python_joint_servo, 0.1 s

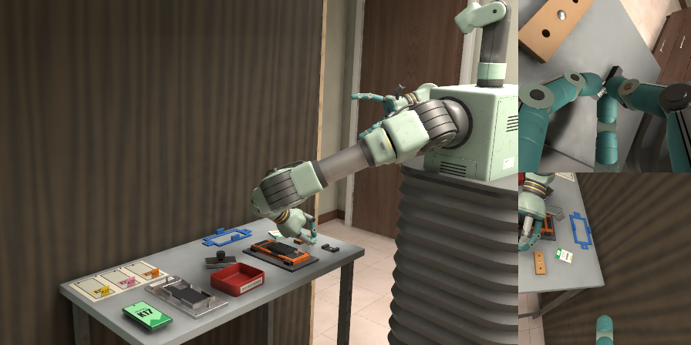R joints 47 40 -25 131 -124 75 -115, 469 -61 391, 41 85 -32, 91 -39 13, 142, tips 0 -82 147, 71 41 147, -71 41 147. L joints 51 50 -79 84 140 -61 109, 463 164 39, -5 -78 -62, -4 -62 78, 6, tips 0 10 144, 11 -5 146, -11 -4 146. Torso joints 489. Camera -660 1285 648, 75 -61 -25, -63 -78 1
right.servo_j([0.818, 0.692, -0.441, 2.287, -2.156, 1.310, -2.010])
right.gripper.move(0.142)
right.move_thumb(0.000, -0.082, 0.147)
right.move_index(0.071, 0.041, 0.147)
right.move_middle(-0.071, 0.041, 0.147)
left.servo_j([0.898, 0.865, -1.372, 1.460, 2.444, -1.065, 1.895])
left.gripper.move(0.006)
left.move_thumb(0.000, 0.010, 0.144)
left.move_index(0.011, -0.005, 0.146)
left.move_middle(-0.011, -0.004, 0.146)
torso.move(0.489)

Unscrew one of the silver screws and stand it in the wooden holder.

left.servo_j([0.903, 0.868, -1.374, 1.472, 2.427, -1.059, 1.895])
left.gripper.move(0.000)
left.move_index(0.007, -0.004, 0.144)
left.move_middle(-0.006, -0.003, 0.144)
